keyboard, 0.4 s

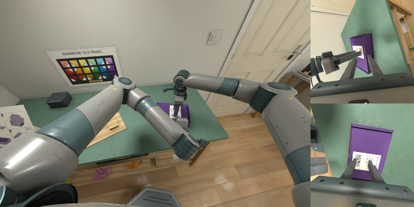R 134 572 476, 0 100 0, 11 0 99, 47. L 124 528 359, 9 61 79, -6 79 -61, 44. Base. Head 9 46. Camera 663, 0 72 69, 100 0 0

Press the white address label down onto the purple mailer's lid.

R> f10
